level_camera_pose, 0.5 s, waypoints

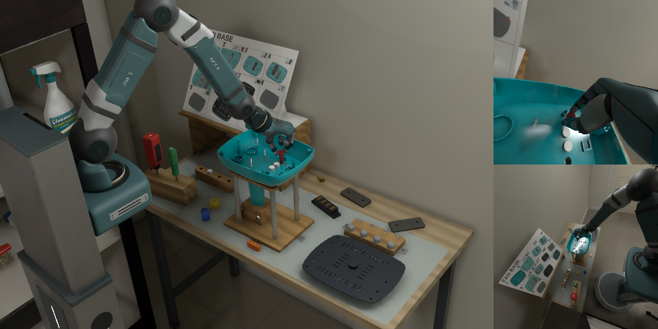R 33 922 1493, -2 98 18, 97 -3 25, 5, tips 15 32 124, 16 58 125, 6 45 62. Base. Camera 1194, -4 54 84, 100 7 0
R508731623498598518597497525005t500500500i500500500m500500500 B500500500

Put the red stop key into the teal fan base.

R508736623498598518597497525000t502517494i503485494
